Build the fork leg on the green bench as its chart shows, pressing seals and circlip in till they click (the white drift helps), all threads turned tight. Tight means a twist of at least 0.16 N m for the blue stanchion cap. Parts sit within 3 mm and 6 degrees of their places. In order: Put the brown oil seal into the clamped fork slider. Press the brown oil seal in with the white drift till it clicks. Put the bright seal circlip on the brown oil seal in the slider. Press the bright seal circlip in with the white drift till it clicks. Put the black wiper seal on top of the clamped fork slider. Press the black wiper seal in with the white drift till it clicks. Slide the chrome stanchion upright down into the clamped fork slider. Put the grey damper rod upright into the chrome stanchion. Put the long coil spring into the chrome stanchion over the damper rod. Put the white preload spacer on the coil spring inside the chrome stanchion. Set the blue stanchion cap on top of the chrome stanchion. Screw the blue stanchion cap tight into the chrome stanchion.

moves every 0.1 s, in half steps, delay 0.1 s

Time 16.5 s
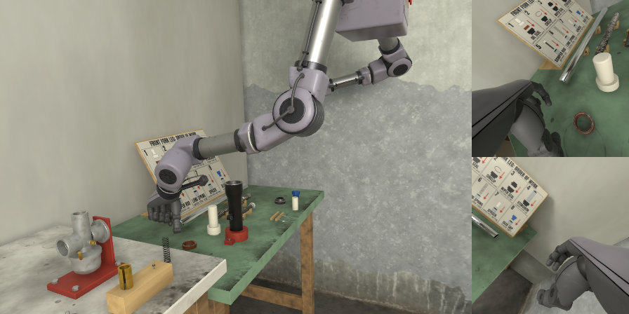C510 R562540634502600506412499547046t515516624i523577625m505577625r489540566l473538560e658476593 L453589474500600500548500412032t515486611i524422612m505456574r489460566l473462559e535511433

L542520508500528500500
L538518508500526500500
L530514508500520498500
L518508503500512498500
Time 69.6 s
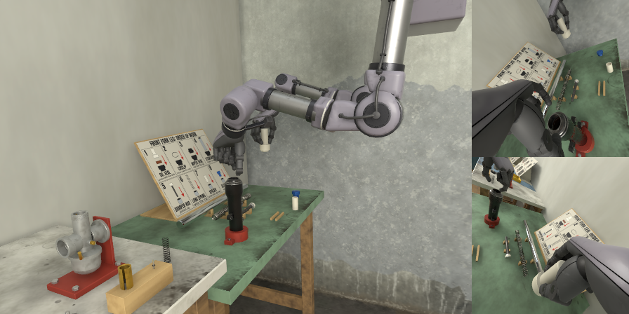C510 R531545582498600497404497471020t515526624i522560625m505560624r488543556l472540551e617510546 L500550486496600504529505404034t515487612i524420613m505457574r489460566l473463559e581514433

R586492471 L547462489508502504500
R584490471 L526476495506502502500
R580492471
R567494476
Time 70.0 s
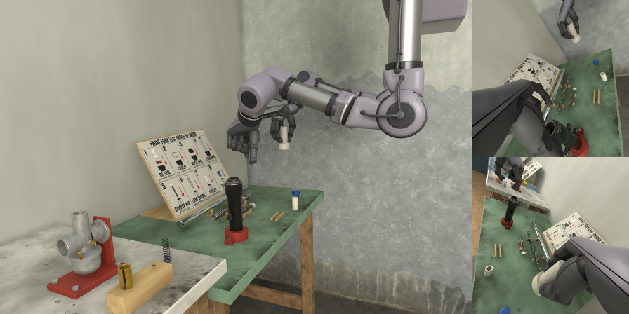C510 R549543575498600497404497471020t515526624i522560625m505560624r488543556l472540551e635514541 L507545485494600508527509404034t515487612i524420613m505457574r489460566l473463559e587514429

R553494483
R527498492
hold
R500500500
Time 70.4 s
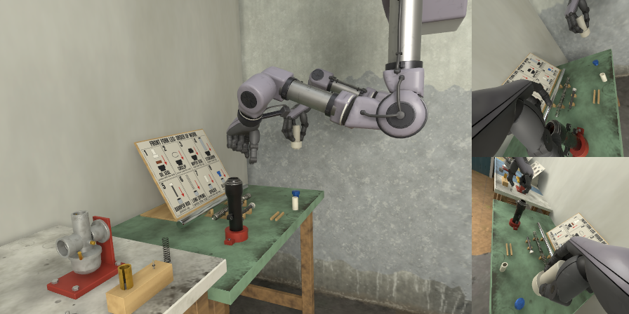C510 R556542573498600497404497471020t515526624i522560625m505560624r488543556l472540551e643514540 L507545485494600508527509404034t515487612i524420613m505457574r489460566l473463559e587514429

hold
hold
B501504507
B503512521
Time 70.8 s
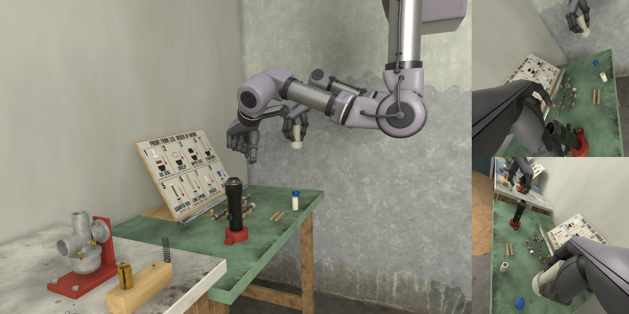C510 R555542573499600497405498470020t515526624i522560625m505560624r488543556l472540551e642514540 L507545484494600508528509404034t515487612i524420613m505457574r489460566l473463559e587514428

B505521536
B507530549
B508536560
B508541568
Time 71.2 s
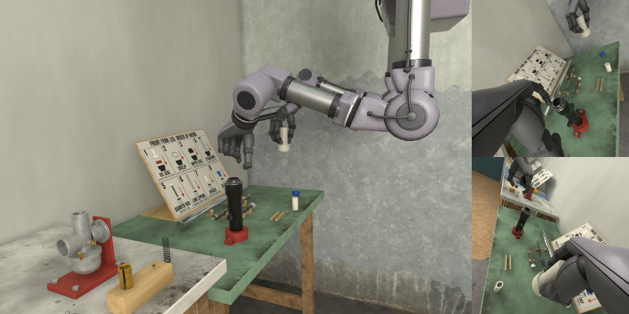C510 R535542554499600496409498458020t515526624i522560625m505560624r488543556l472540551e626514533 L499545459493600507540509409034t515487612i524420613m505457574r489460566l473463559e587514415

B508543573
B509544575
B509543573
B508541568
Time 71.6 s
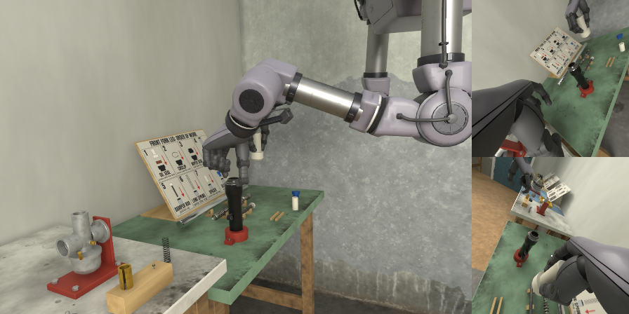C510 R510542518500600496421498439020t515526624i522560625m505560624r488543556l472540551e603514518 L495545418492599506559509420034t515487612i524420613m505457574r489460566l473463559e590514394

B507537561
B506529549
B505521537
B503513523
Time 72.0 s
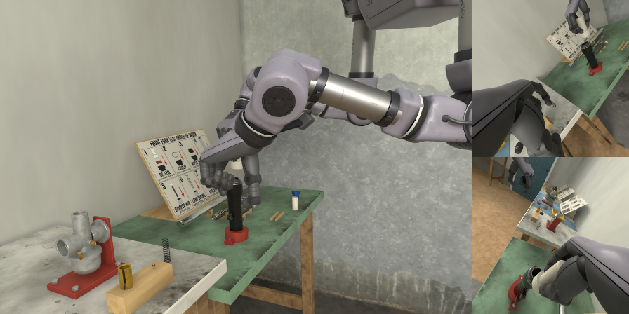C510 R497542490501600496431498428020t515526624i522560625m505560624r488543556l472540551e589514504 L498545389491599504571509430034t515487612i524420613m505457574r489460566l473463559e595514379

hold
hold
hold
hold
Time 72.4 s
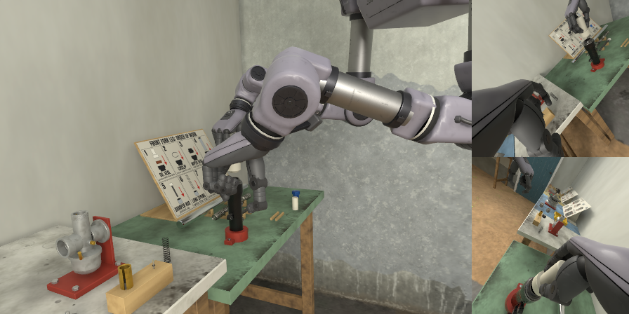C510 R497542488501600496432498427020t515526624i522560625m505560624r488543556l472540551e588514503 L498545387491600504572509431034t515487612i524420613m505457574r489460566l473463559e596514378

hold
hold
hold
R498504498
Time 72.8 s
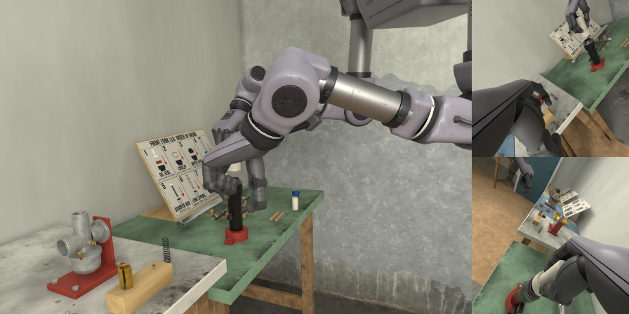C510 R496542487500600496432497427020t515526624i522560625m505560624r488543556l472540551e588514503 L498545386491600504572509431034t515487612i524420613m505457574r489460566l473463559e596514378

R496508496
R496506496
hold
hold
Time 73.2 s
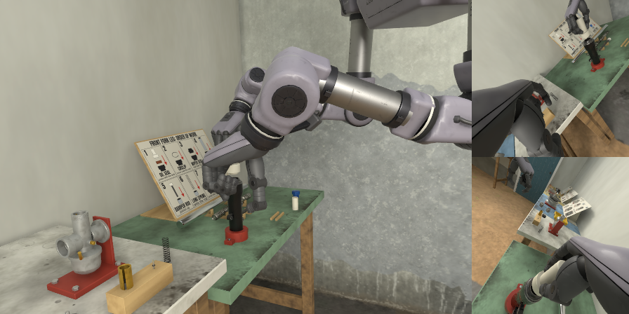C510 R496544486501600496432497427020t515526624i522560625m505560624r488543556l472540551e588514501 L498545386491600504572509431034t515487612i524420613m505457574r489460566l473463559e596514378

hold
R500508502
R500514502
R500518502498500498500
R500518500
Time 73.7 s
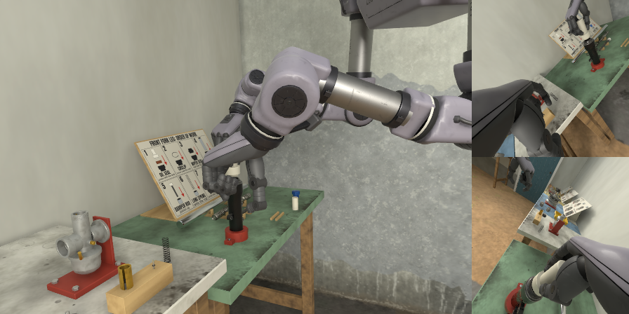C510 R496546487501600496432497427020t515526624i522560625m505560624r488543556l472540551e588514502 L498545386491600504572509431034t515487612i524420613m505457574r489460566l473463559e596514378

R498516500
R500516500
R500514500
R500514500
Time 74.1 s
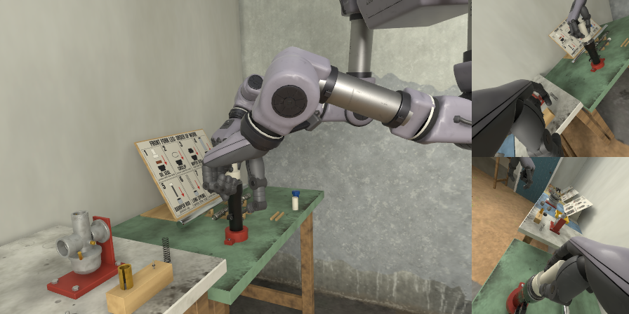C510 R496549487501600495432497427020t515526624i522560624m505560623r488543556l472540551e588514502 L498545386491600504572509431034t515487612i524420613m505457574r489460566l473463559e596514378

R502518500
R504524500
R504530500500500500500t502529490i499488496m500491497
R504532500
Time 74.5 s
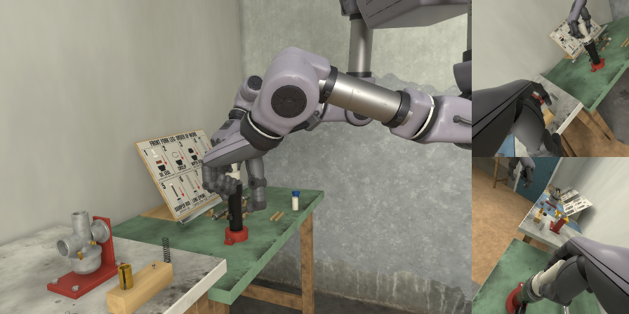C510 R495549487501600495432497427020t516525624i522559624m505560623r488543556l472540551e588514501 L498545386491600504572509431034t515487612i524420613m505457574r489460566l473463559e596514378

hold
R504534500
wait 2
R506512500
R502492502
R487468511496500500500
